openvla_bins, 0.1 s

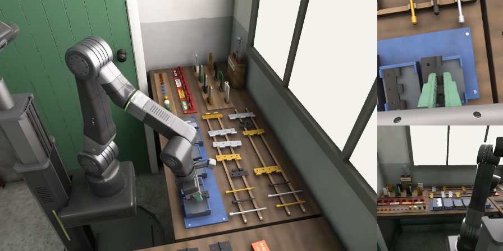R 33 241 983, 32 71 63, 12 63 -77, 10. Base. Camera 881, -2 -77 -64

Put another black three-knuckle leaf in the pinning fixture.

126 131 128 128 127 126 0 128 128 128
